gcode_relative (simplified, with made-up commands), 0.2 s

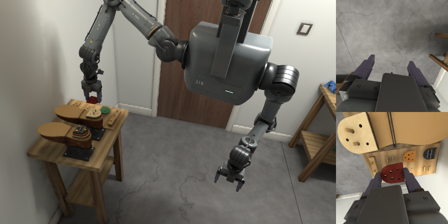R 135 -637 176, 0 -1 -100, 19 -98 1, 63. L 260 188 78, 0 0 -100, 0 -100 0, 94. Base. Camera 956 88 1014, -72 -24 -65, -39 92 9

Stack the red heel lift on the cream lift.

T1 G91 G1 X27.2 Y29.1 Z21.8 A0.1 B0.0 C0.4 S53.3
